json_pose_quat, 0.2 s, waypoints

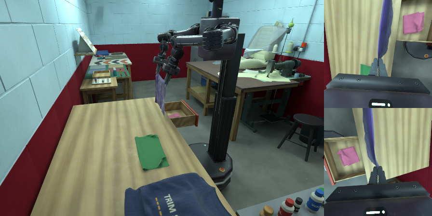R 453 -135 1102, 30 16 -94, 95 1 30, 3. L 441 128 1100, 31 -11 -94, -95 -5 -31, 3. Base. Camera 715 1295 1463, -19 -89 -42, -98 21 0
{"right": {"position": [0.453, -0.135, 1.102], "rotation": [0.053, 0.684, 0.709, 0.163], "gripper": 0.003}, "left": {"position": [0.441, 0.128, 1.100], "rotation": [0.069, -0.710, 0.684, -0.155], "gripper": 0.003}, "base": [0.000, 0.000, 0.000]}

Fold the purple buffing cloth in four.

{"right": {"position": [0.454, -0.134, 1.102], "gripper": 0.006}, "left": {"position": [0.442, 0.129, 1.100], "rotation": [0.069, -0.709, 0.684, -0.154], "gripper": 0.006}, "base": [-0.011, 0.057, -0.017]}
